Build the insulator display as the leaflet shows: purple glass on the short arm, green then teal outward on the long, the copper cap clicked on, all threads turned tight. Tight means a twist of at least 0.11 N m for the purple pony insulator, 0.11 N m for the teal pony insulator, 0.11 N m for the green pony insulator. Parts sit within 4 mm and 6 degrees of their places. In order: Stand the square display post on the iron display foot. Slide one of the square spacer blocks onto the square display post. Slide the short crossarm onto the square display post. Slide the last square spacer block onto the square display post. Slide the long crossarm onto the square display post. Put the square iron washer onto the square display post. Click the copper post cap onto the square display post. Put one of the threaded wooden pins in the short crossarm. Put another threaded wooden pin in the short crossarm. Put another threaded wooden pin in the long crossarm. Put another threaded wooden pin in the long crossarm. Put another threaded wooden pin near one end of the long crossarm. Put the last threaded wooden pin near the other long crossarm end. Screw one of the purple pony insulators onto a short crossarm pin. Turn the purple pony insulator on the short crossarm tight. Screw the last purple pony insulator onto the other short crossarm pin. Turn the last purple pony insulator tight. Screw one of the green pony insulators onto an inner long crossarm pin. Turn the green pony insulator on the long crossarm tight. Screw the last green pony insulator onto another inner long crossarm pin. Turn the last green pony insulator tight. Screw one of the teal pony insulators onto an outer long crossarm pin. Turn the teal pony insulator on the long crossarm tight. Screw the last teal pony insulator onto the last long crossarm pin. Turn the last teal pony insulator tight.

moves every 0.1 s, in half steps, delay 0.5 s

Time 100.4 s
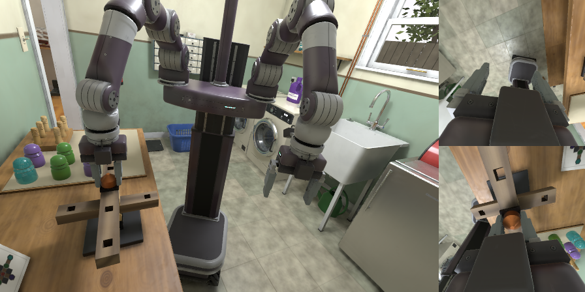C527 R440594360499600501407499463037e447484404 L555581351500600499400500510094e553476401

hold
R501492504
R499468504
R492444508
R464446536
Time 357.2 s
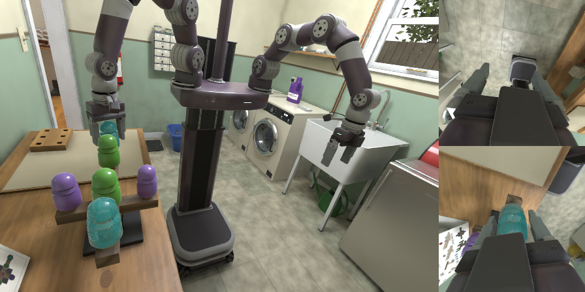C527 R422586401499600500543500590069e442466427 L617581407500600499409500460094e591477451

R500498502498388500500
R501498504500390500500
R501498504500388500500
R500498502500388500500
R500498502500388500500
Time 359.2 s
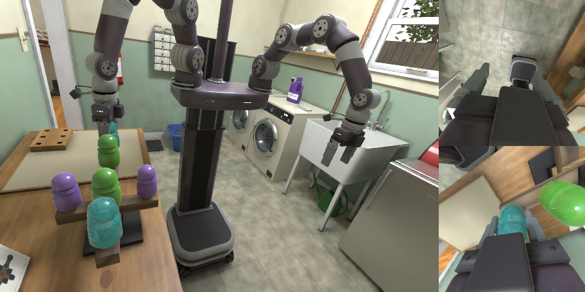C527 R422586401500600500515500401056e441466427 L617581407500600499409500460094e591477451

R500500502500564500500
R501500504500586500500
R501498504498600500500
R500498502500608500500
R499500502500610500500
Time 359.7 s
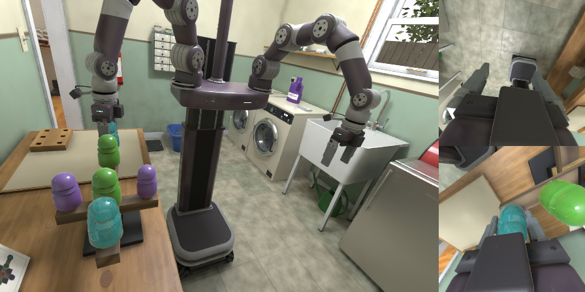C527 R422586401500600500497500400056e441466427 L617581407500600499409500460094e591477451

R499500504500610500500
R501498504500610500500
R501498504500608500500
R499498504500608500500
R499500502500610500500
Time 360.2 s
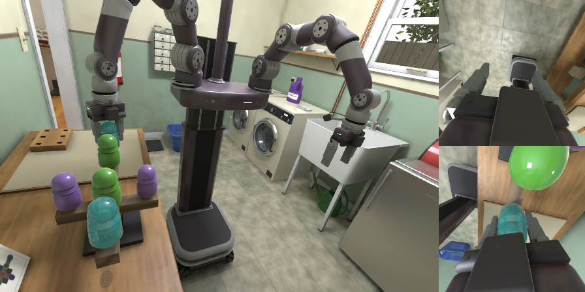C527 R422586401500600500415500448056e441466427 L617581407500600499409500460094e591477451

R500500502500608500500
R501498504500608500500
R499498504500610500500
R499500504500610500500
R501500504500608500500
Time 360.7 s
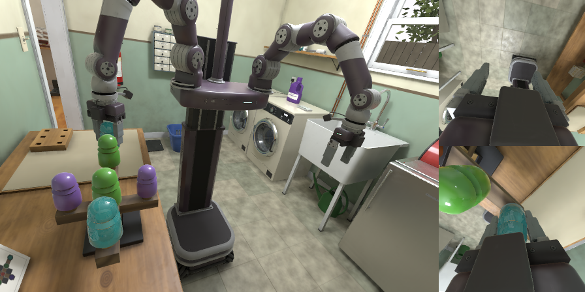C527 R422586401500600500413500549056e441467427 L617581407500600499409500460094e591477451

R501498504502608500500
R499498502502608500500
R499500504500608500500
R501500504500604500500
R501498504502582500500
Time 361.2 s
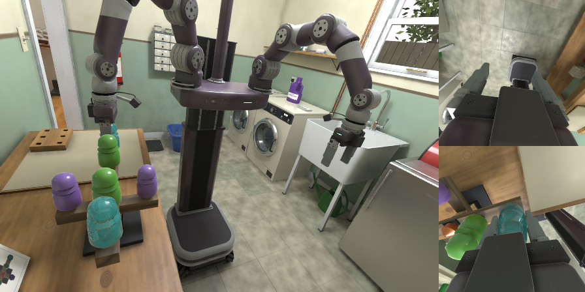C527 R422587401500600499490501599056e441467427 L617581406500600499409500460094e591477451

R500498502502556500500
R500498502500536500500
R501498504500526500500
R501498504500522500500
R500498502500522500500
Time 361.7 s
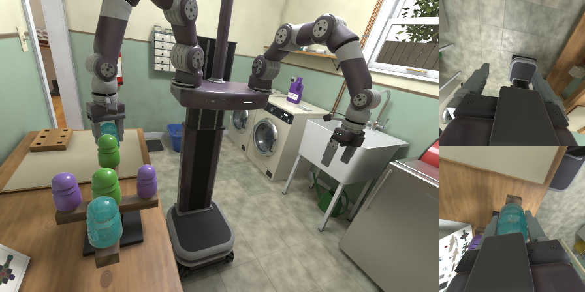C527 R422587401500600500576500565056e441467426 L617581407500600499409500460094e591477451

R500498502500522500500
R499498502500522500500
R499498502500522500500
R500498502500522500500
R501498504500522500500
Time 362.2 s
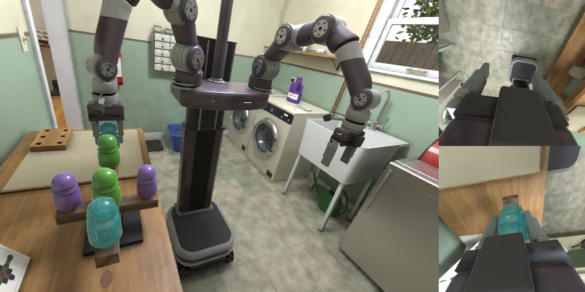C527 R422587401500600500592500539056e441467426 L617581407500600499409500460094e591477451

R501498504500522500500
R500498502500518500500
R499498502500512500500
R499498502500508500500
R500498502500498500500
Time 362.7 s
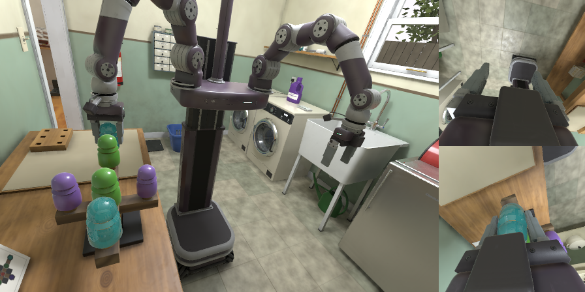C527 R422587401500600500598500521056e441467426 L617581407500600499409500460094e591477451

hold
hold
hold
hold
R501498504500494500500
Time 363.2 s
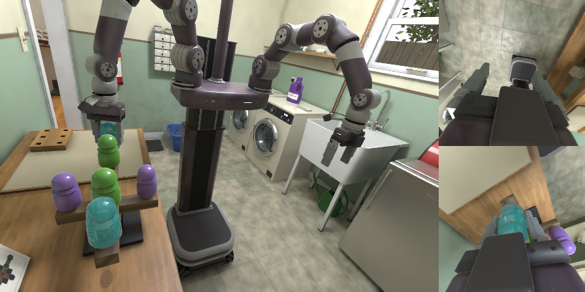C527 R422587401500600500599500513056e441467426 L617581407500600499409500460094e591477451

R501498504500488500516
R500498502
R500498502
hold
R500492502
R500466502500506500500
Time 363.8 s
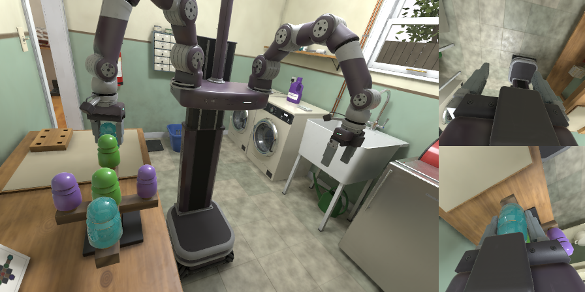C527 R422587401500600500598500519070e441467426 L617581407500600499409500460094e591477451

R501436504500510500500
R503424505
R503422503500502498500
R500422502500500498500
R501426504500490500500
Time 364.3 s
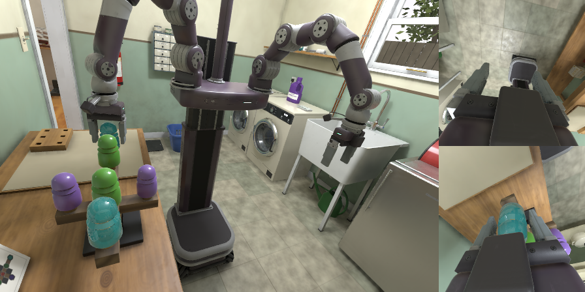C527 R422582401500600500599500516072e442464428 L617581406500600499409500460094e591477451

R510444514500458500500
R519460526502426500503
R522474532502412500500
R525484533500410500505
R525490535500410500500
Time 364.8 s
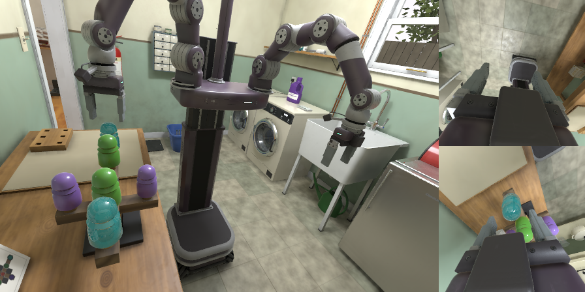C527 R422563402499600499598501517072e450453438 L617581407500600499409500460094e591477451

R526492537500410500505
R526494537502412500500e518486522
R525496535502412500500
R525498535500412500500
R523498533500420500500
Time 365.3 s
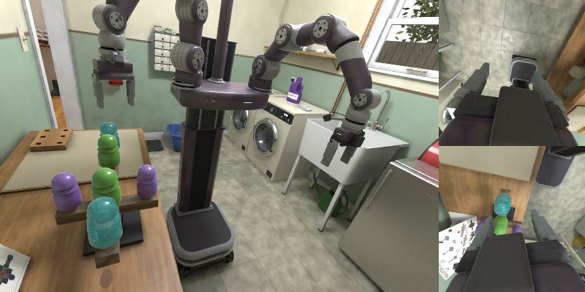C527 R429556410499600499548501588085e457447447 L617581407500600499409500460094e591477451

R514498521502450500500
hold
hold
hold
hold
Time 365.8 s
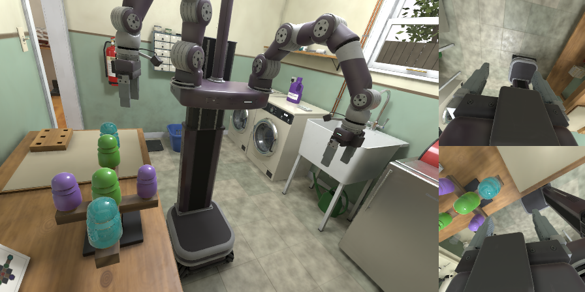C527 R435555419499600499472500596085e462445455 L617581407500600499409500460094e591477451

hold
R499498504
hold
hold
hold
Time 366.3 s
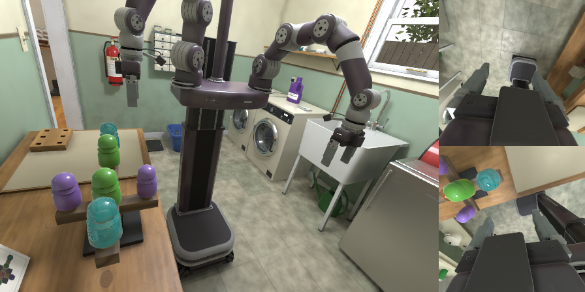C527 R435556419500600500469500595085e462445455 L617581406500600499409500460094e591477451

hold
hold
R499498504
hold
hold
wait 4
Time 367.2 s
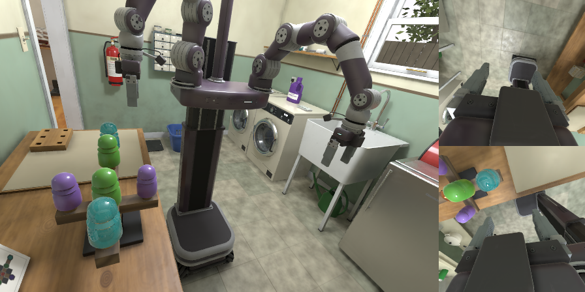C527 R435555420500600500469500595085e462444455 L617581407500600499409500460094e591477451

hold
hold
hold
hold
hold
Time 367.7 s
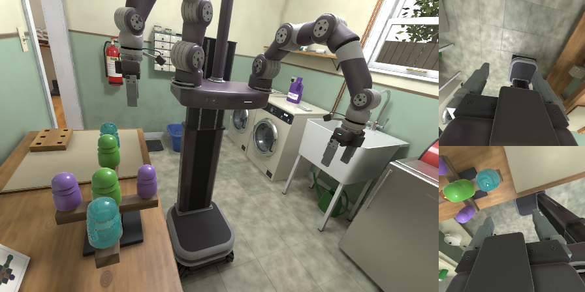C527 R435555420500600500469500595085e462444455 L617581407500600499409500460094e591477451

hold
hold
hold
hold
hold
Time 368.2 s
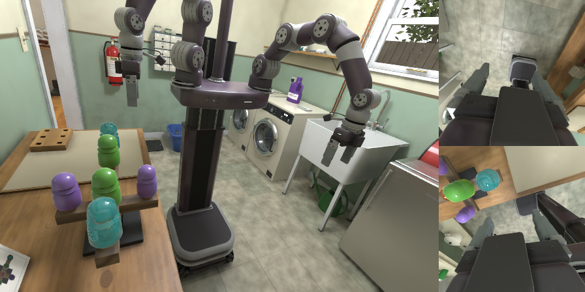C527 R435555420500600500469500595085e462444455 L617581407500600499409500460094e591477451

done
